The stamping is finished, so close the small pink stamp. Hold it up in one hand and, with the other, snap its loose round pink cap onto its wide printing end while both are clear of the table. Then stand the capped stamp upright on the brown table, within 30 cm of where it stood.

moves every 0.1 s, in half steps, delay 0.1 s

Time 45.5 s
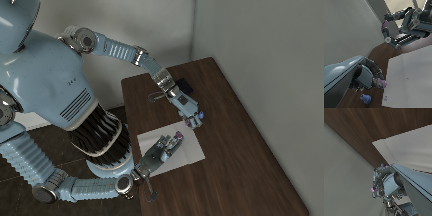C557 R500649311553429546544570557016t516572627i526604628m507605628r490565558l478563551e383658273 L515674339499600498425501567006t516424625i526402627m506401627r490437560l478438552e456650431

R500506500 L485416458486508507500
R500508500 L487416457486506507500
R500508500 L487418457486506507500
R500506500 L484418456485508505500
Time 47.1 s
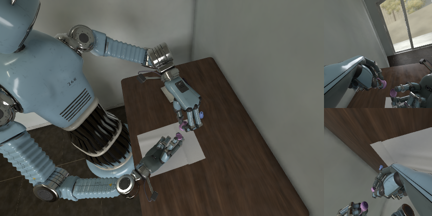C557 R500652312555430546543571556016t516572627i526604628m507605628r490565558l478563551e383659273 L507632317486596475433509574006t516425625i525403627m507401627r491436558l478438551e474640412

R501462506496502518500
R503464505496502513500 L501498502
R505470506496500506500
R505480504
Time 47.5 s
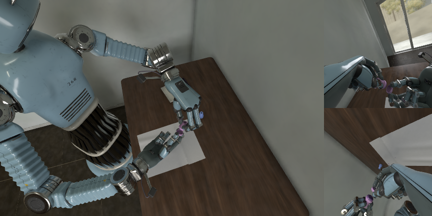C557 R501645313563438547535577553016t516572627i526604628m507605628r490565558l478563551e384652265 L507631317486596475433509574006t516425625i525403627m507401627r491436558l478438551e474640412

hold
hold
R501498502
R502494504
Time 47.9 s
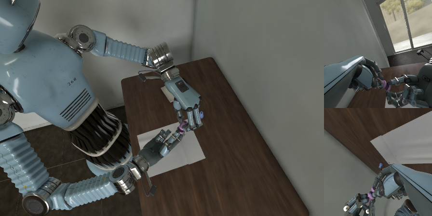C557 R502643313563439548535578553016t516572627i526604628m507605628r490565558l478563551e385650263 L508631317486596475433509574006t516425625i525403627m507401627r491436558l478438551e474640412

R504490503
R504488503
R504488503
R505488504
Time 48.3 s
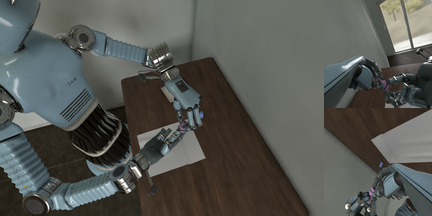C557 R503641314563439548535578553016t516572627i526604628m507605628r490565558l478563551e386649263 L508631317486596475433509574006t516425625i525403627m507402627r491436558l478438551e474640412

R505488504
R505486504 Lt501491497m499510495
R507482505
R507480505
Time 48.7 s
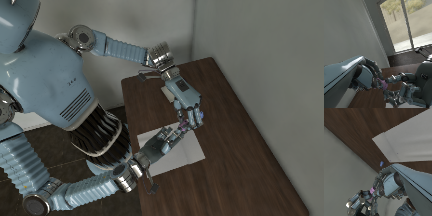C557 R504639314563439548534578553016t516573626i526604628m507606628r490565558l478563551e387648263 L508631317486596475433510573006t516425625i525403626m506402627r491436558l478438551e474639412

R507478505
R507480505
R505484506502500499500
R505486504
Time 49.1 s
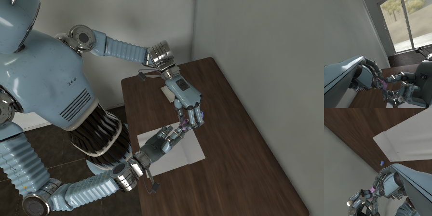C557 R504637315564440548534578552016t516574626i526605628m507606628r490565558l478563551e389647262 L508630317487596475433510573006t516426625i525403626m506402626r491436558l478438551e474639412

hold
hold
R501496502
R496508497
R496512497 L494510496
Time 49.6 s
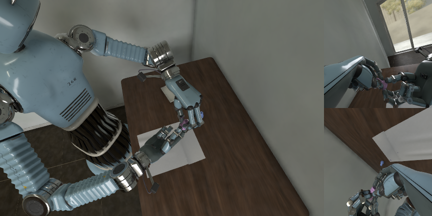C557 R504638315564440548534578553016t516574626i526605628m507606628r490565558l478563551e388647262 L508630317486596475433509573006t516426626i525403626m506402626r491436558l478438551e474639412

R496510497
R497508499
R497504499t500504498
Rm500494498
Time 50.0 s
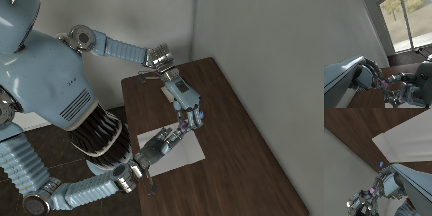C557 R503640314563439548535577553016t516573626i526604628m507606628r490565558l478563551e387649263 L508632317486596475433509574006t516426626i525403626m506402626r491436558l478438551e474640412

Ri500496499
Rt500505499
R500500500t501505500i500500499m500499499r500500502l501500502
R501498502t500495502i500507499m500506499r500499509l502497505
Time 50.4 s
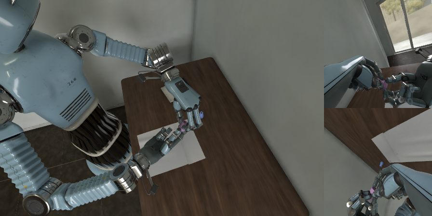C557 R503640314563439548534577553016t516572627i526604628m507605628r490565558l478563551e387649263 L507632317486596475433509574007t516426626i525403626m506402626r491436558l478438551e474640412

Rt500492501i501511499m500510499r500500508l501499507
Rt499487500i500510500m500510499r500499506l501499509
R500498500t500492499m500506500r500500503
R499500498t500498499i499502500m500502500r500500503l501499504 L501498502
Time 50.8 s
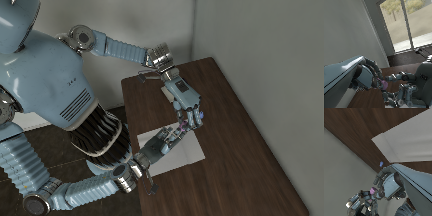C557 R503640314563439548534577553032t516565628i527613627m507614627r490564566l479561559e387649263 L508631317486596475433509574006t516426626i525403626m506402626r491436558l478438551e474640412

R494510496t501502498r500500503l501500502 L507492505501500497500
R489522492r500500503 L515492512503500496500
R483526484 L523520522507496492500
R479526477r500500502 L527552531512494487500
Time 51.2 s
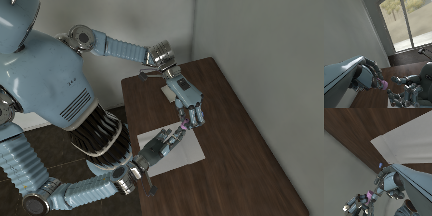C557 R502643313563439548534578553037t516562627i526615627m507616627r491563570l479560563e385650263 L510631319488597477433510574006t516426626i525403626m506402626r491436558l478438551e474639413

R481518476 L532572536514492484500
R486508480 L534580536515492481500
R492502488 L534582536517492480500t500490497m500510495
L532580537517492480500
